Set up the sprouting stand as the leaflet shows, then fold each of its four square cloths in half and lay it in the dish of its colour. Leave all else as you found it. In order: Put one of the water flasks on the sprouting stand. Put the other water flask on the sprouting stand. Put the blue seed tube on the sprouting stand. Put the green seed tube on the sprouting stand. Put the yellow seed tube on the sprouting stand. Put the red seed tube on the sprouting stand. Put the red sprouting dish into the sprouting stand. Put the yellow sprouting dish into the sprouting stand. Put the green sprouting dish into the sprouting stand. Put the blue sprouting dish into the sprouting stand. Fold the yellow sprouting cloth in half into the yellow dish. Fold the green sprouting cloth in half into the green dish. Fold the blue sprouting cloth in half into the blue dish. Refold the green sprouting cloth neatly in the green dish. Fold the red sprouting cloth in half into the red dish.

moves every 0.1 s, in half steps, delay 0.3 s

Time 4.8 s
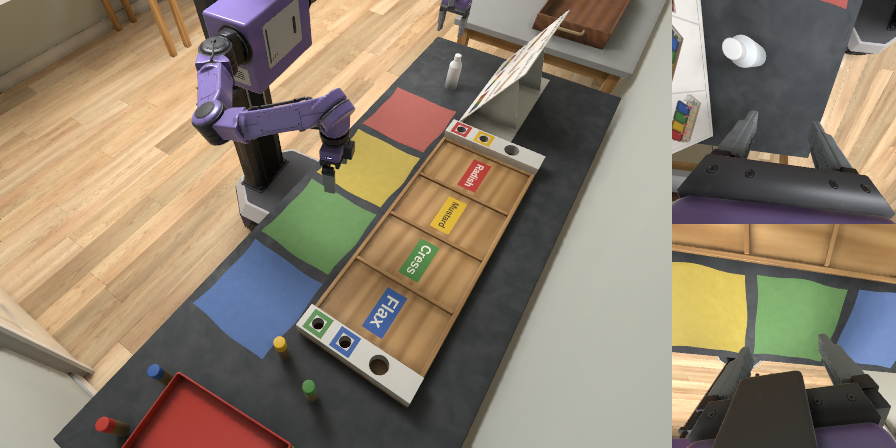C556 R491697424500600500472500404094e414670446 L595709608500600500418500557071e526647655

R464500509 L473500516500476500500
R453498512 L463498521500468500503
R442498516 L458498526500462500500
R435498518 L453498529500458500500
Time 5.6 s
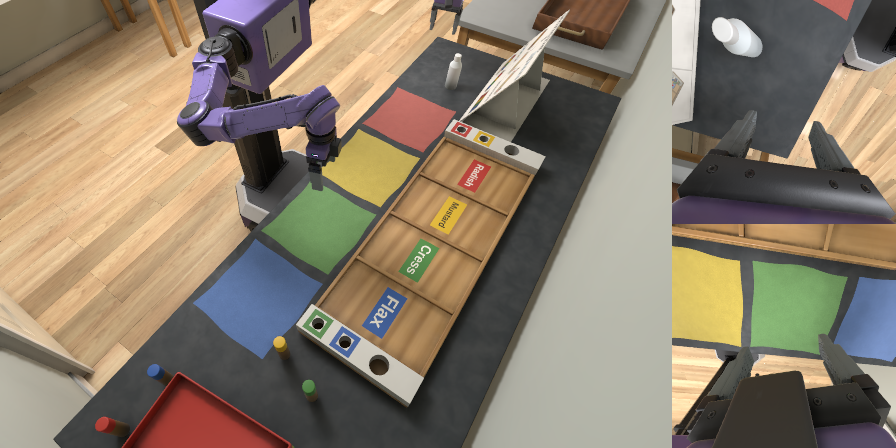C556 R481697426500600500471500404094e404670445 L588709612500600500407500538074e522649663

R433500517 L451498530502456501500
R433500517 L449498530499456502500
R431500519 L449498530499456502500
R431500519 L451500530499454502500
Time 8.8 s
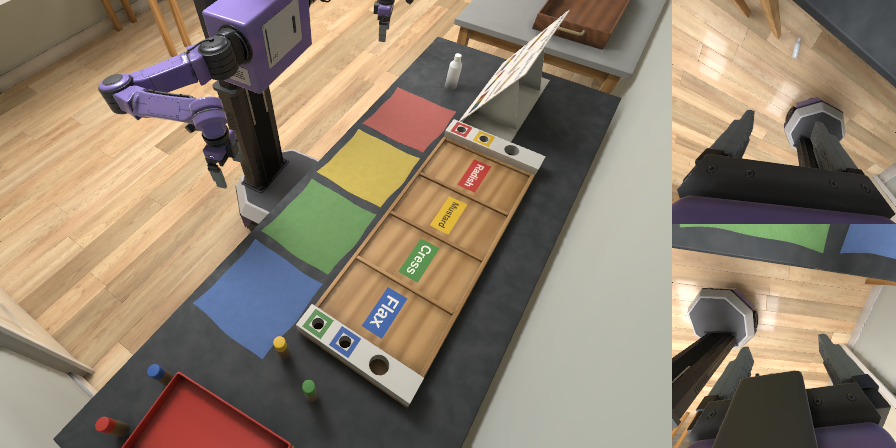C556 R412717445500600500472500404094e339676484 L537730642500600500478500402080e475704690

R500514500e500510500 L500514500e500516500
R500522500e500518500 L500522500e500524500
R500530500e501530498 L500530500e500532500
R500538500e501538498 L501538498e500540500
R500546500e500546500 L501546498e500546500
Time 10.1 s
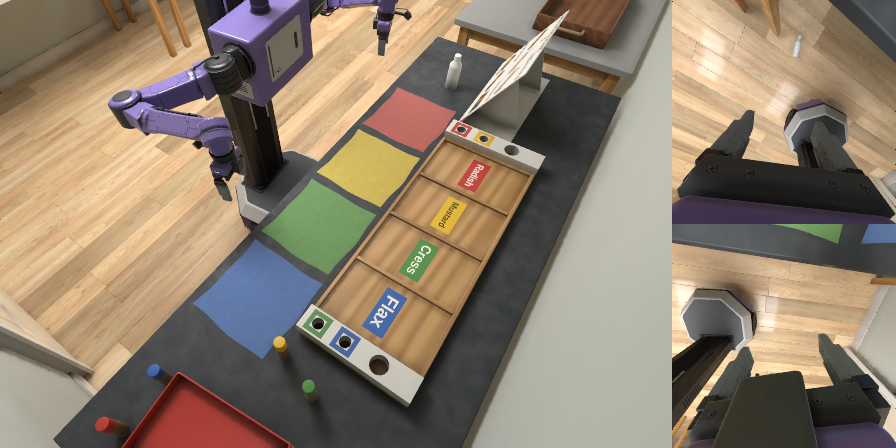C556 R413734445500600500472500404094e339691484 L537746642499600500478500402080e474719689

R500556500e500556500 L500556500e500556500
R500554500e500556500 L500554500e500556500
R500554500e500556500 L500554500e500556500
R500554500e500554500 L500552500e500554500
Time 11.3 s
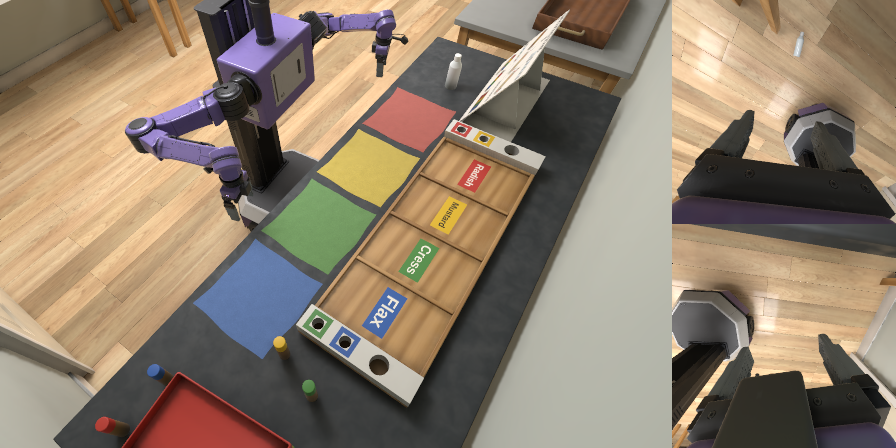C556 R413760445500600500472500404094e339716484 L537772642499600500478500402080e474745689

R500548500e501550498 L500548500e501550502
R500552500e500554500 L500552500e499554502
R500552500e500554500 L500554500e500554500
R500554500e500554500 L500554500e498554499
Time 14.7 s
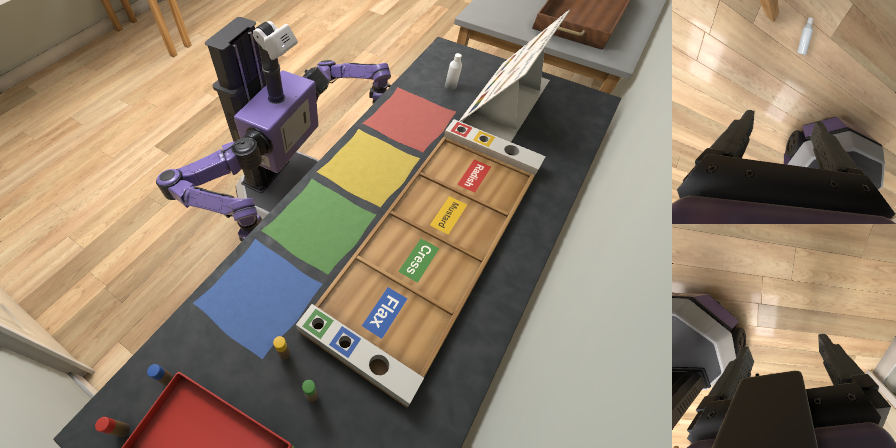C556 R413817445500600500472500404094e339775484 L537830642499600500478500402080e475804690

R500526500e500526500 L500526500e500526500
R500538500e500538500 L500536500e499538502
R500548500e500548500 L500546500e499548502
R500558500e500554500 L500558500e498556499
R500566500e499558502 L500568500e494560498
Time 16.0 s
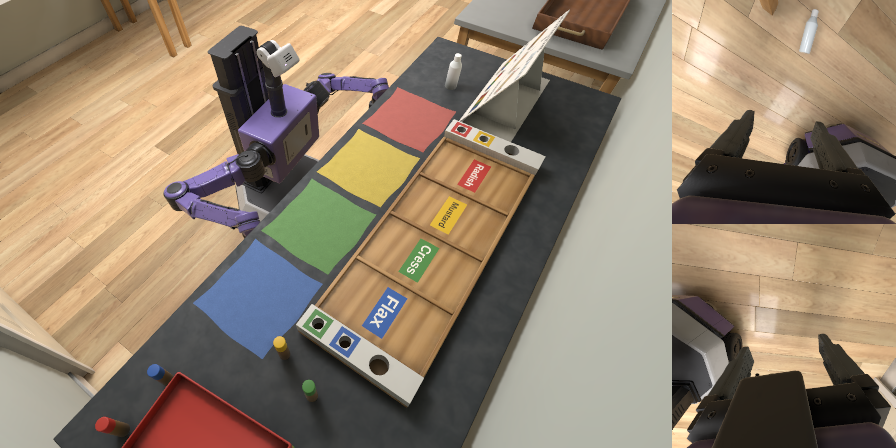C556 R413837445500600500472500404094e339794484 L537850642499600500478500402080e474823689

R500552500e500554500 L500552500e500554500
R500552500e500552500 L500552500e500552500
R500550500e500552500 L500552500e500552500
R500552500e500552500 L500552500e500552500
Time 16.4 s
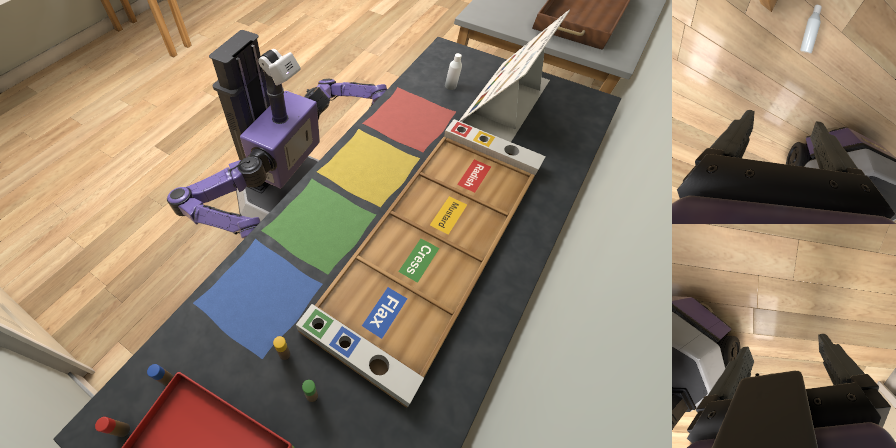C556 R413846445500600500472500404094e339803484 L537858642499600500478500402080e474831689

R500550500e500552500 L500550500e500552500
R500550500e500550500 L500550500e500550500
R500550500e500550500 L500550500e500550500
R500552500e500550500 L500552500e499552502
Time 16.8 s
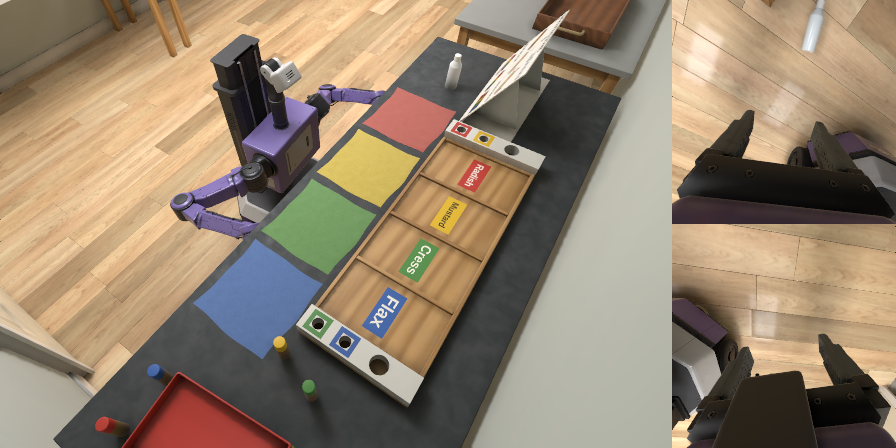C556 R413854445500600500472500404094e339811484 L537867642499600500478500402080e474840689

R500556500e500554500 L500554500e499554502
R500556500e500556500 L500556500e500556500
R500554500e500556500 L500554500e500554500
R500552500e500554500 L500552500e500554500
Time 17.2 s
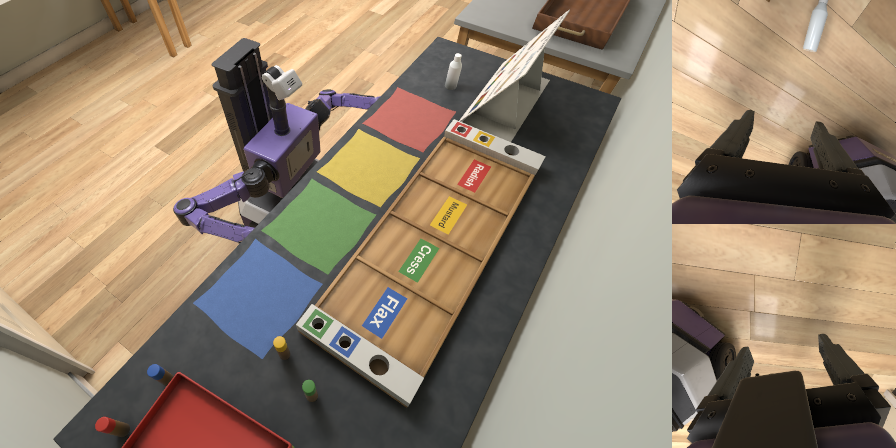C556 R413862445500600500472500404094e339819484 L537875642499600500478500402080e474848689

R500552500e500554500 L500552500e500554500
R500554500e500554500 L500554500e500554500
R500554500e500554500 L500554500e500554500
R500554500e500554500 L500554500e500554500
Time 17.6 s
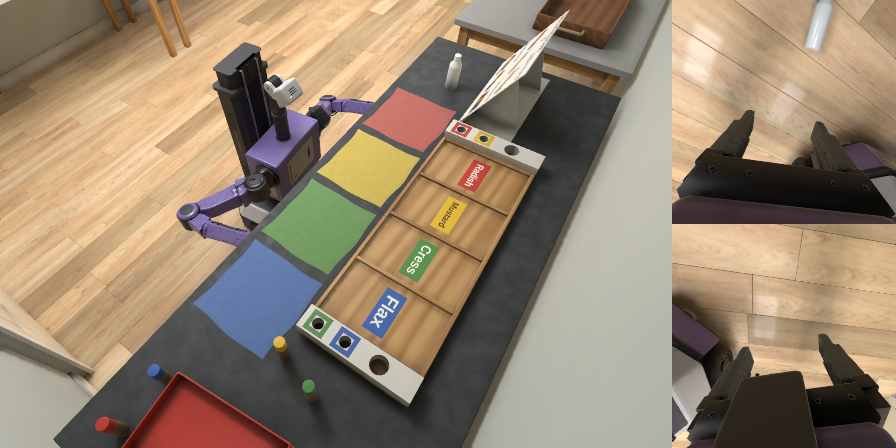C556 R413871445500600500472500404094e339828484 L537884642499600500478500402080e474857689

R500550500e500552500 L500550500e500552500
R500544500e500548500 L500544500e501548502
R500536500e501544498 L500536500e503542503
R500526500e501532498 L500524500e503530503
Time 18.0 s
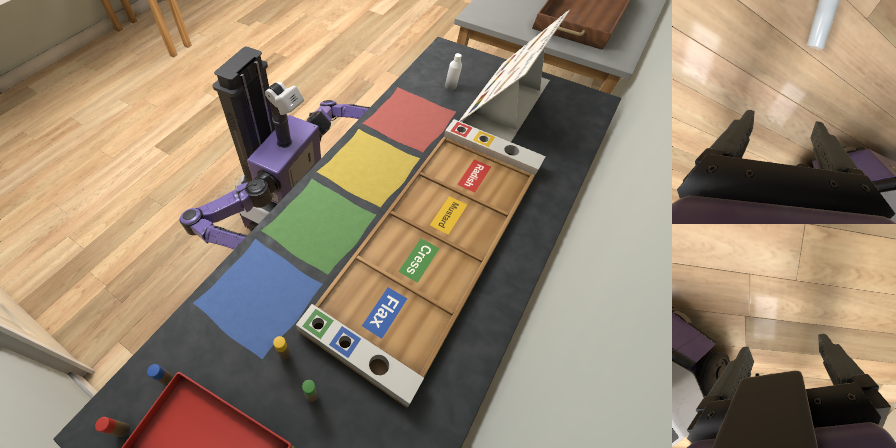C556 R413880445500600500472500404094e339837484 L537892642499600500478500402080e474865689

L500514500e504516501
hold
hold
hold
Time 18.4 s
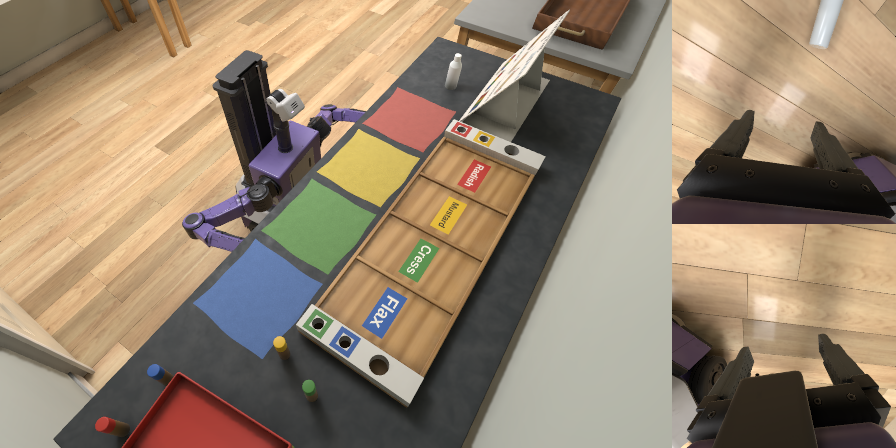C556 R413886445500600500471500404094e339844484 L537899642500600500478500402080e475873690

L502502499
L510506494499500502500
L520512489501500504500
L532522480502502509500
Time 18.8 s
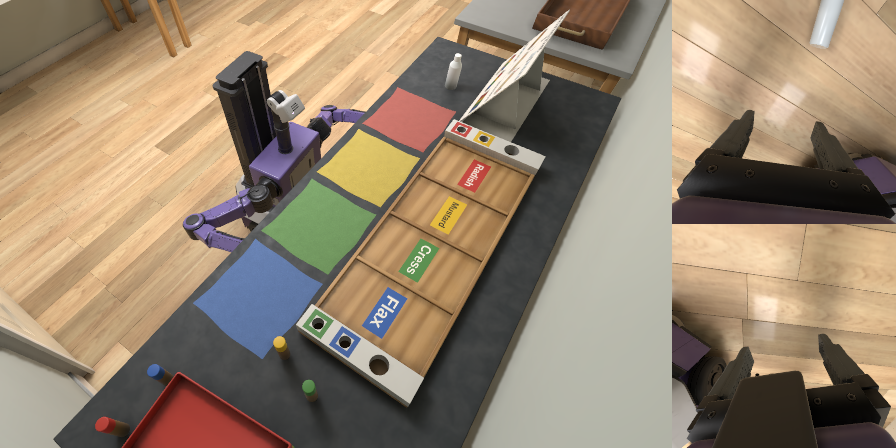C556 R413887445500600500471500404094e339845484 L537899642499600500478500402080e475873690

L545528473503502511500
L554534467504502516500e581470491
L559536464504502516500e590452489
L564538463504502516500e594432488
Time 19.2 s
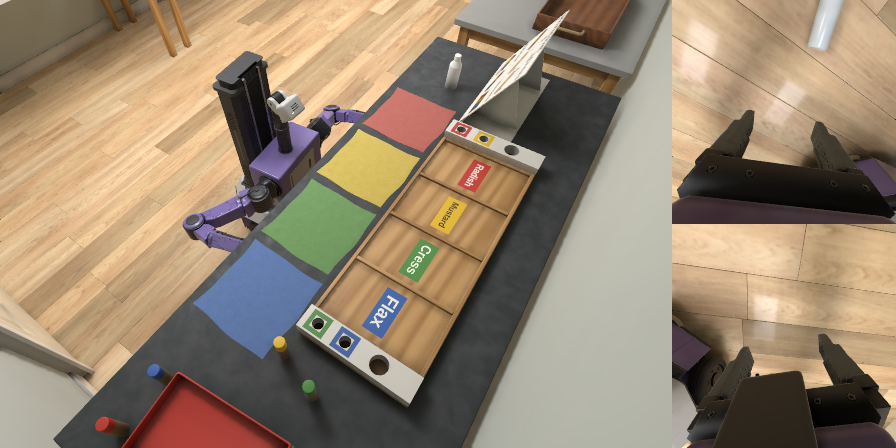C556 R413887445500600500472500404094e339845484 L541902640496600501478500403080e479873689

L562538463502502515497e593414483
L554532469503502513497e584408481
L542524488503500511500e566380486
L536518491e562344475
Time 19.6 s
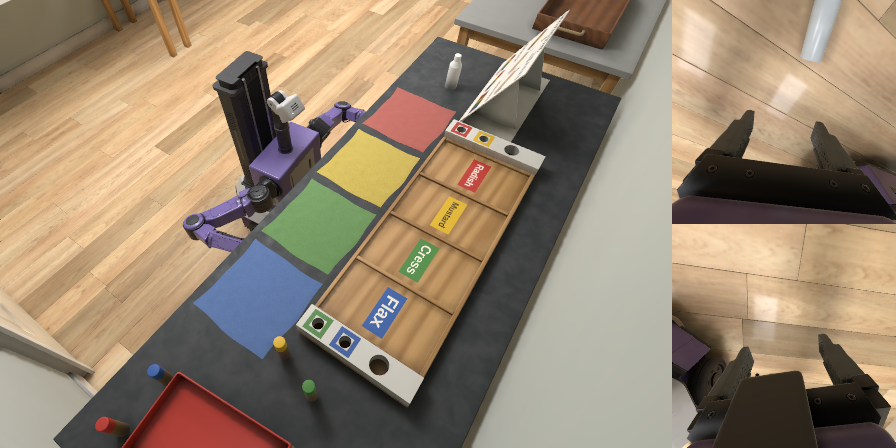C556 R413887445500600500471500404094e339845484 L550908634487599504476501403080e493866687

L533516484500498506500e560346462
L539520471500500508500e571368434
L548528461499500512500e582408410
L556536459500502515500
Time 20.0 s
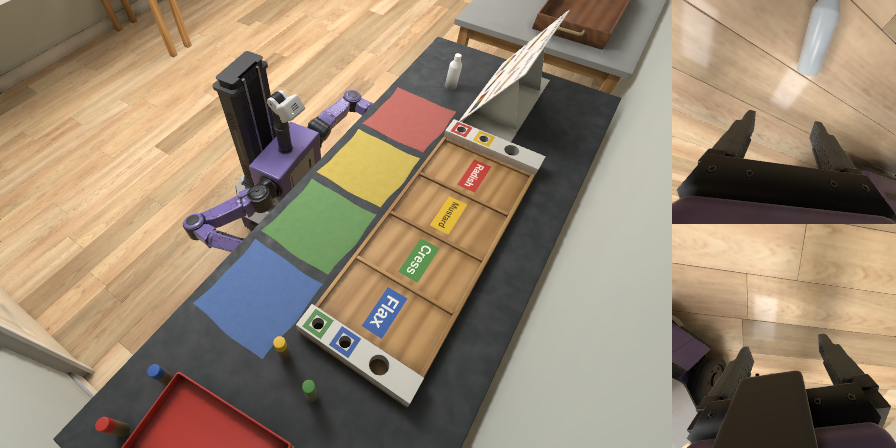C556 R413887445500600500472500404094e339845484 L557912632480598507475502403077e506847685

L561540456500502515500
L564540455502502517500
L564540455502502517500
L561538458502502515500
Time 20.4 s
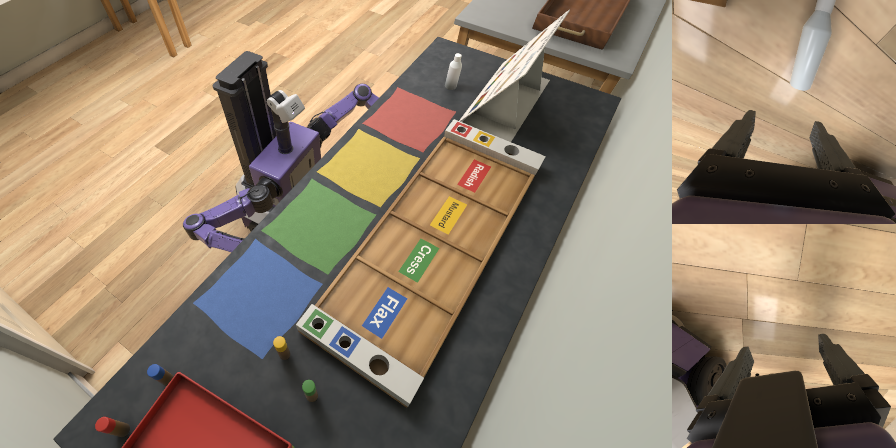C556 R413887445500600500472500404094e339845484 L564916627473596508475501403077e518828672

L555536463501502513500
L546530469501502511500
L533524476500502508500
L521516483500502506500
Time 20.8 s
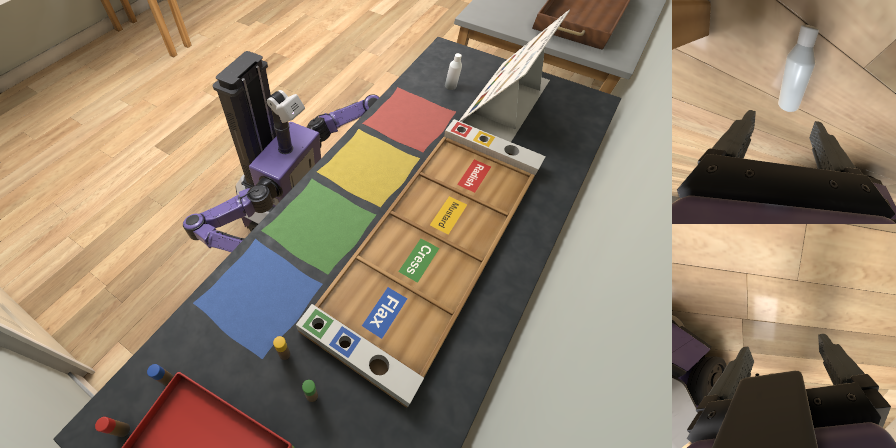C556 R413887445500600500471500404094e339845484 L575922620464593510474501403077e530828653

hold
hold
hold
hold
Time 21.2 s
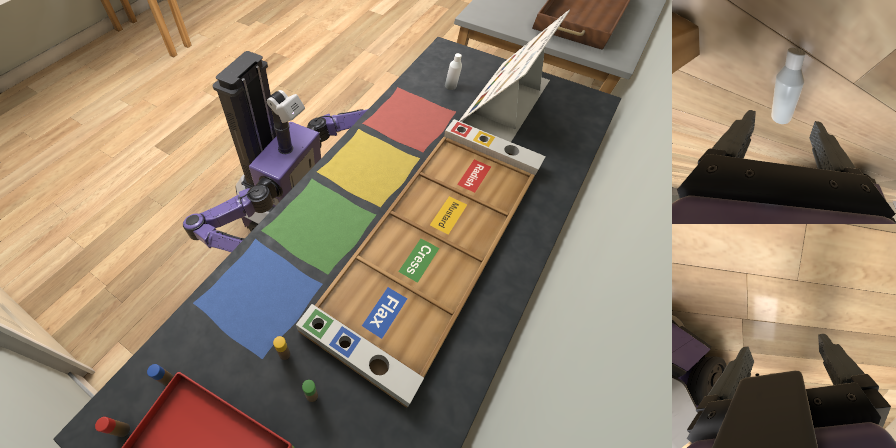C556 R413887445500600500471500404094e339845484 L580926617459591511473500404077e535834641

L500506500500500500497
L502514501
L502524499
L502532499500498500500
L502538499
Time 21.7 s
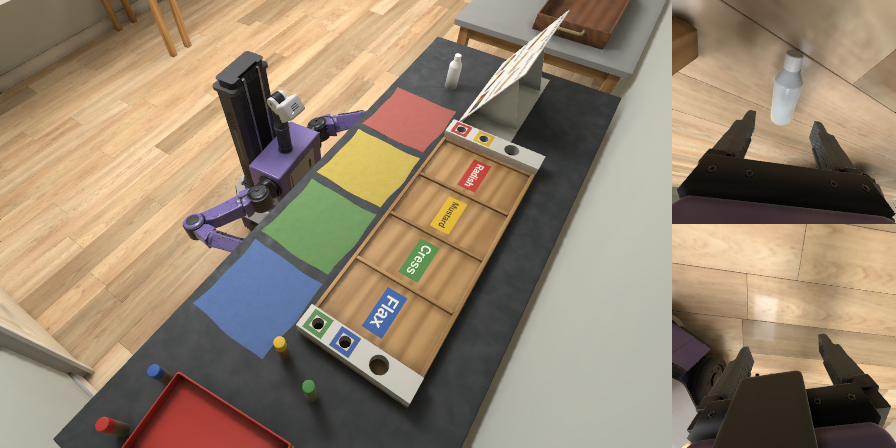C556 R413887445500600500471500404094e339845484 L580926616459591511473500404074e535835640

L504542501500498500496
L504544499
L504546499
L504546499501498498500
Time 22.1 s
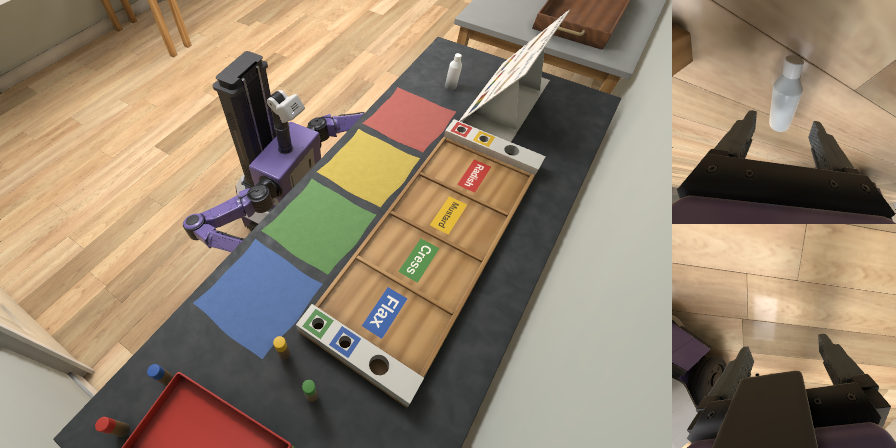C556 R413887445500600500472500404094e339845484 L581930616459591511474500403074e536838638

L504546499499498498497
L504542499
L502536501
L502528501
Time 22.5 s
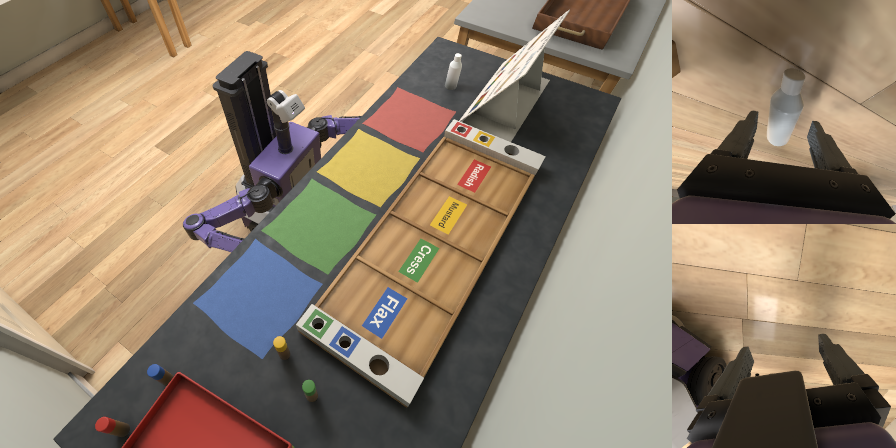C556 R413887445500600500472500404094e339845484 L581938616459590511474500403070e537844635

L502520501
hold
hold
hold
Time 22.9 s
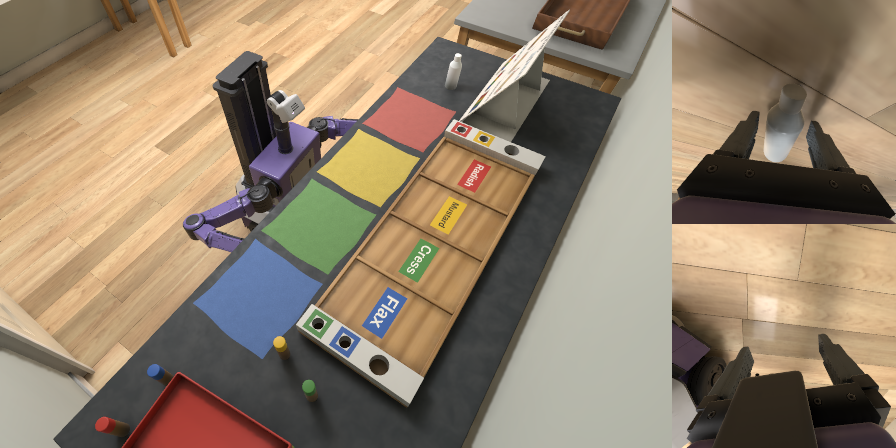C556 R413887445500600500472500404094e339845484 L582944616459591510475499403067e536849633

L500500500500500500460
L500500500502500501460
L500500500502500501460
L500500500500500500490
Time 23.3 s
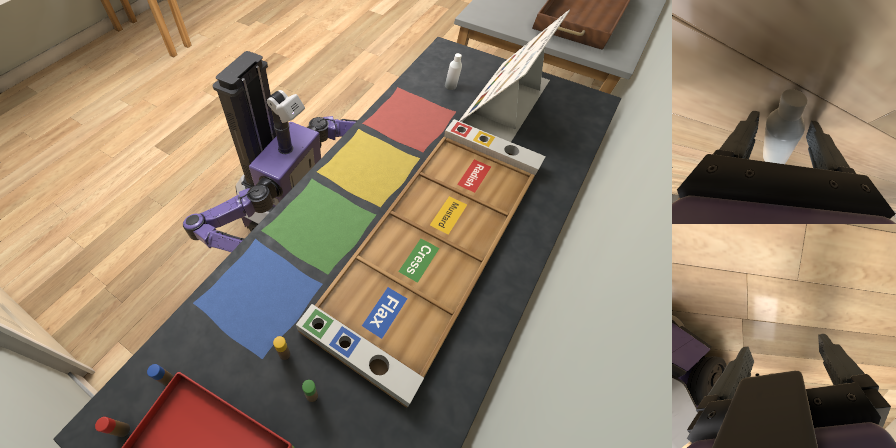C556 R413887445500600500471500404094e339845484 L582945616460591510475500403067e536850632

L500500500500500500490
L500500500500500500490
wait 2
L498488501
L495474503
L493452504
L490434506
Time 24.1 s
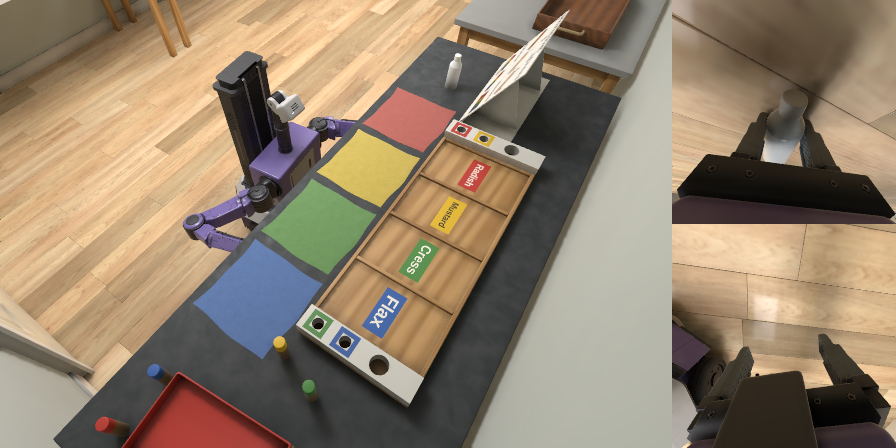C556 R413887445500600500472500404094e339845484 L582945616460591511475500403046e536851632

L483422508
L478418513
L468420518499500498500
L458426524497500495500
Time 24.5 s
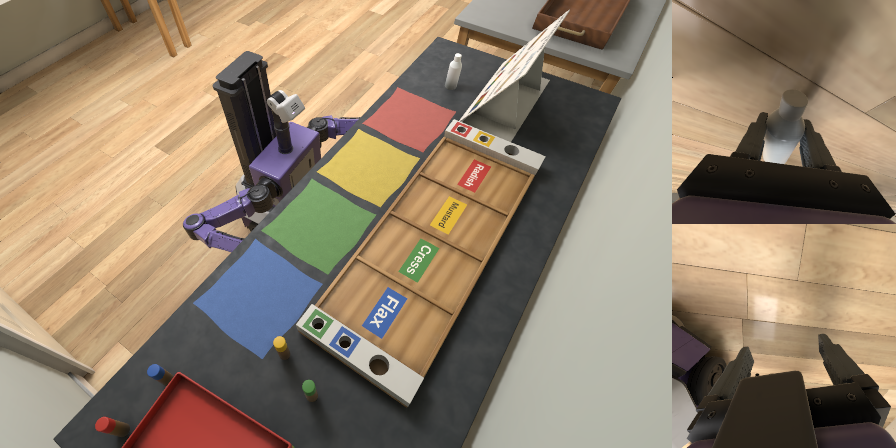C556 R413887445500600500471500404094e339845484 L581940617460591511475500403046e536845636

L449434530497500489500
L444442533496500484500
L437450535496500482500
L434454536494500482500
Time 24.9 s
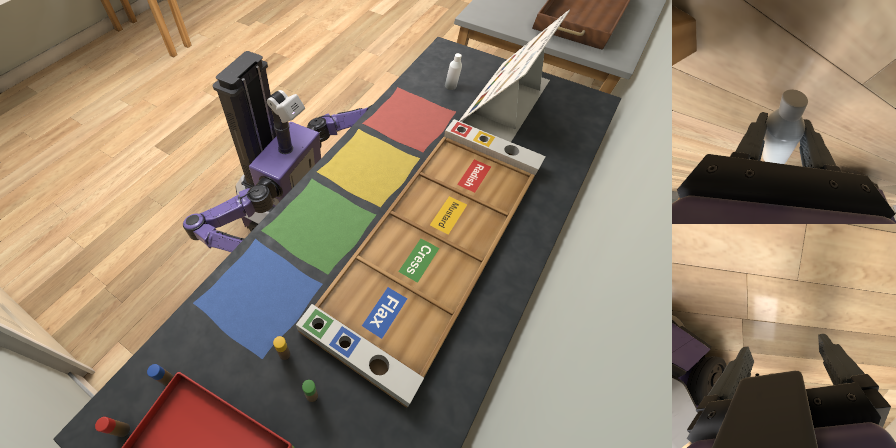C556 R413887445500600500472500404094e339845484 L577927619462592510475500403046e533833646

L432458538494500482500
L434460538494500484500
L440466532495500486500
L446472523497502489500e409662579
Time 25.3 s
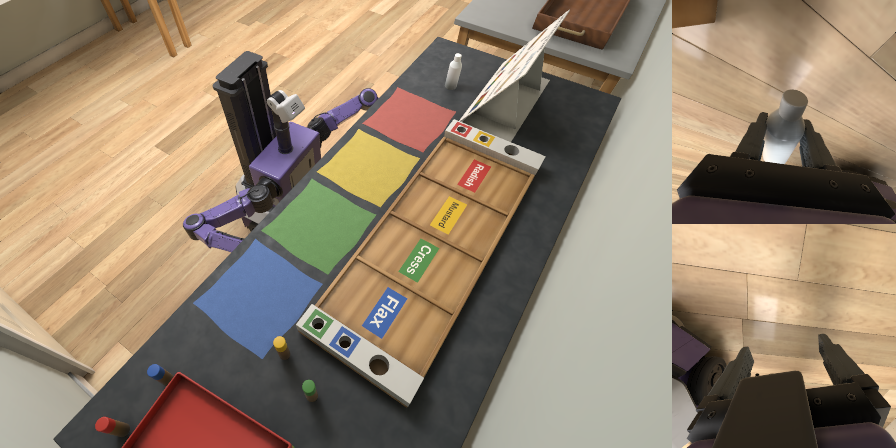C556 R413887445500600500472500404094e339845484 L567918625471595508475500403046e523827665

L452476516499502489500e416670552
L449472522497500487500
L442466532498498485500
L437460541498498485500
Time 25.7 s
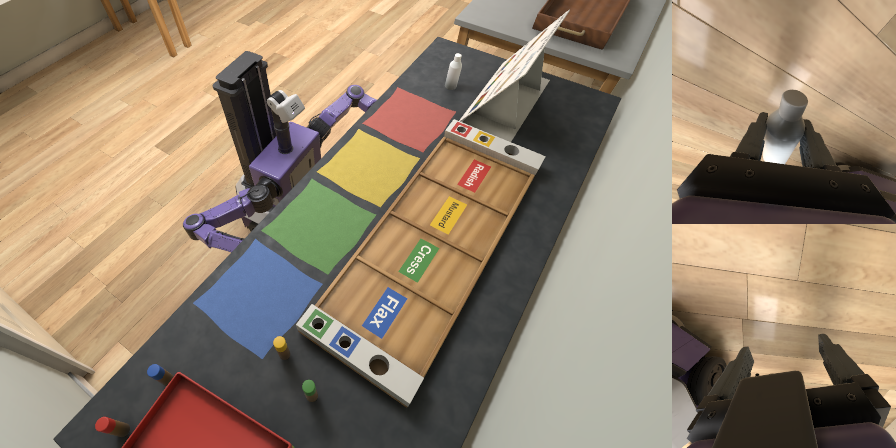C556 R413887445500600500472500404094e339845484 L558912631480598504475499403046e508841684

L434460545498498483500
L439462542498498485500
L445466537497498487500
L457472530499498489500
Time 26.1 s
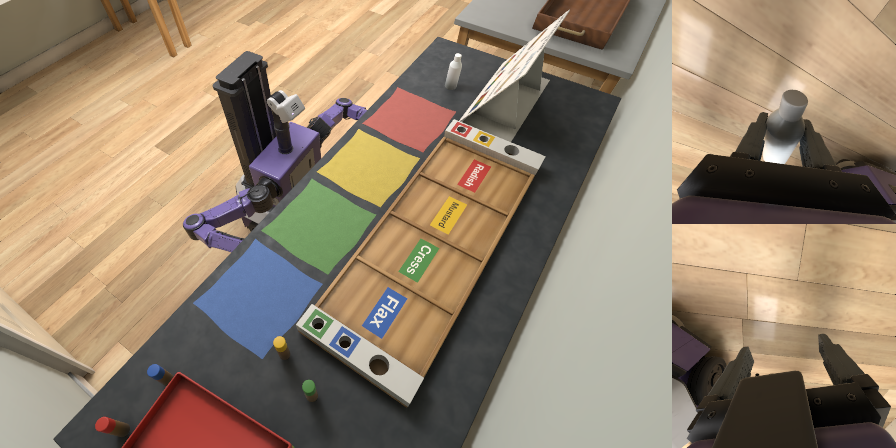C556 R413887445500600500471500404094e339845484 L549907634489599502474499403045e493862689

L467480522
L479488515501500496500
hold
hold
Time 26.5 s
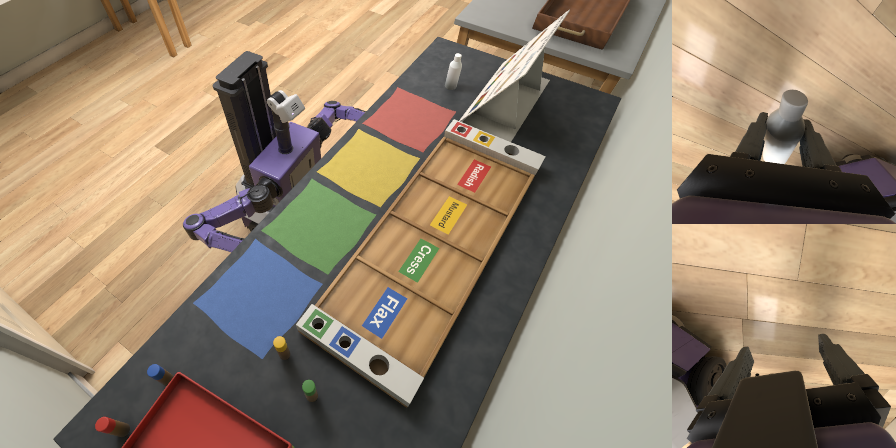C556 R413887445500600500471500404094e339845484 L540901640498600499475499403045e478868691

hold
hold
R500498500 L500498500
R500494500 L500494500
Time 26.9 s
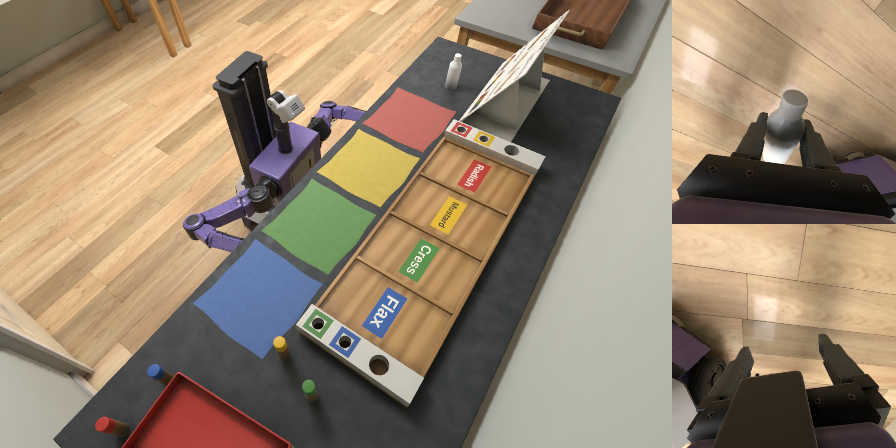C556 R413887445500600500471500404094e339845484 L537900642500600500475500403045e474868692

R500488500e500486500 L500486500e500488500
R500480500e500476500 L500478500e500480500
R500472500e500468500 L500470500e498470499
R499464502e500462500 L500462500e498462499
R500454500e500454500 L500454500e500454500
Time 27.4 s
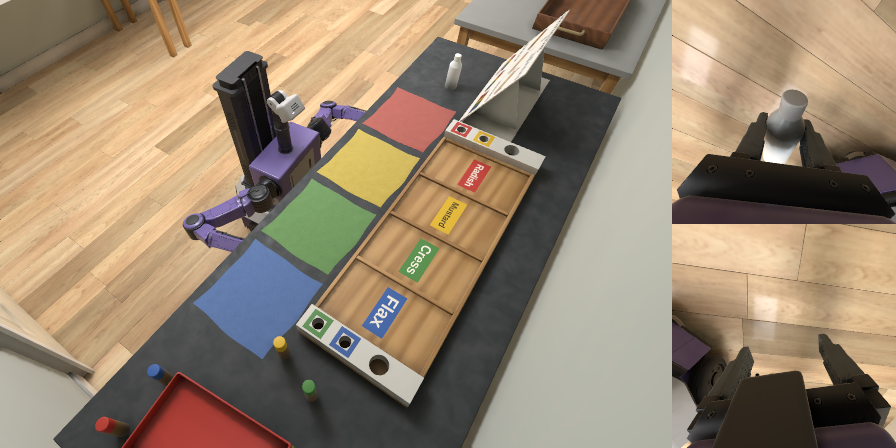C556 R413886445500600500472500404094e339845484 L537899642500600500475500403045e474868692

R500446500e500448500 L500444500e502448501
R500438500e501444498 L500438500e504444501
R500434500e501442498 L500432500e504440501
R500436500e500440500 L500434500e502438501
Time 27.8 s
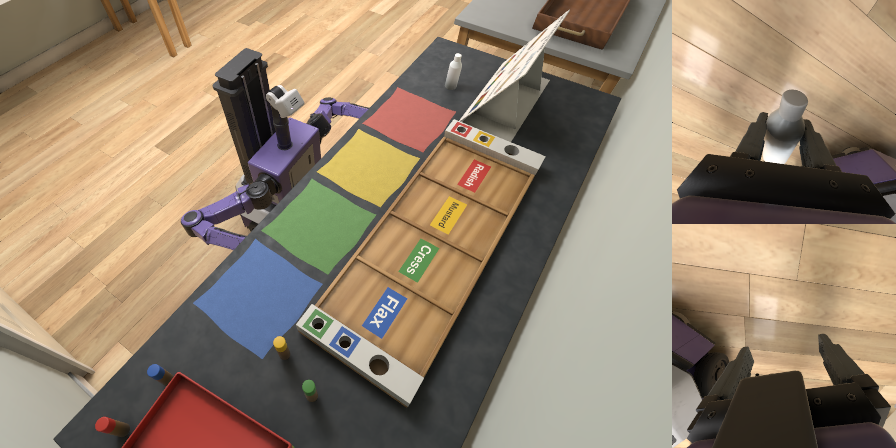C556 R413880445500600500471500404094e339839484 L537893642500600500475500403045e474862692

R500438500e500440500 L500438500e502438501
R500440500e500440500 L500440500e500440500
R500442500e500440500 L500442500e500440500
R500440500e500440500 L500438500e500440500
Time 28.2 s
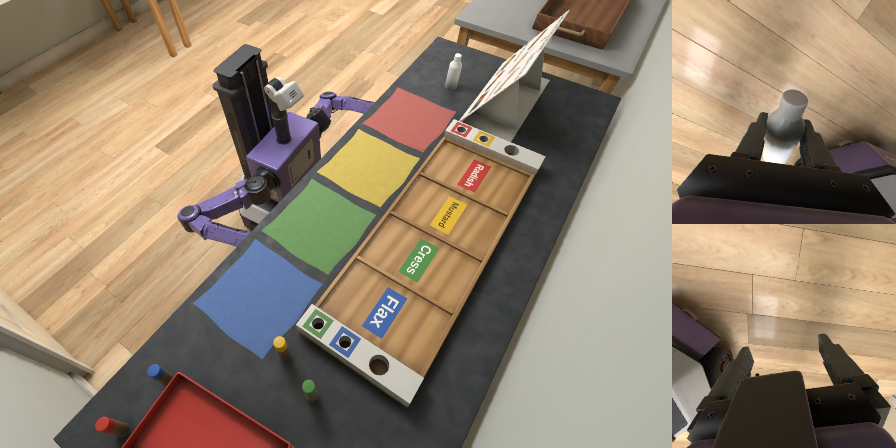C556 R413869445500600500472500404094e339830484 L538882642500600500475500403045e475853692

R500440500e500440500 L498438499e500438500
R500440500e500440500 L498438499e500438500
R500440500e500438500 L500438500e500438500
R500440500e500438500 L500438500e500438500
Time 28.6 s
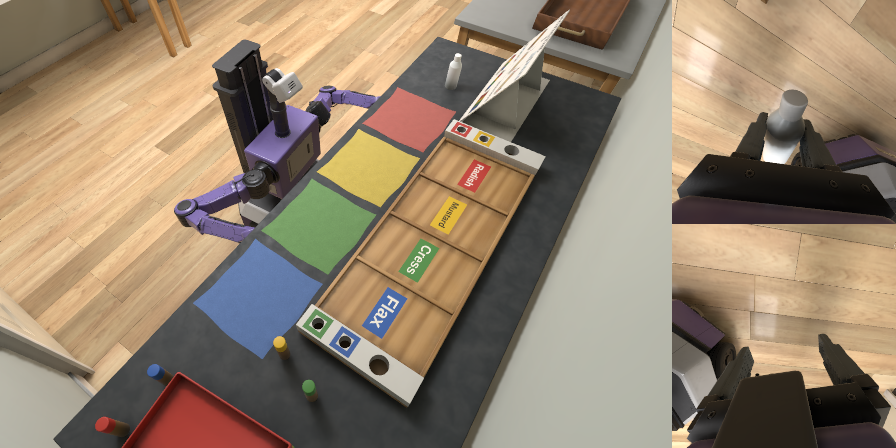C556 R413860445500600500471500404094e339820484 L538873642500600500475500403045e475843692

R500438500e500438500 L500438500e502438501
R500440500e500442500 L500440500e500442500
R500440500e500442500 L500440500e502440501
R500442500e500442500 L500442500e500442500
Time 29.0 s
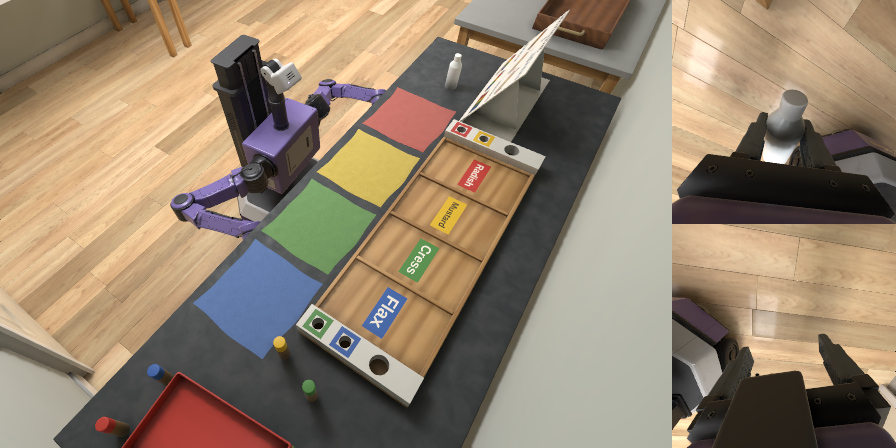C556 R413850445500600500472500404094e339810484 L537863642500600500475500403045e475833692

R500442500e500440500 L500440500e502440501
R500442500e500442500 L500442500e500442500
R498444499e500444500 L500442500e500442500
R500442500e500444500 L500442500e500442500
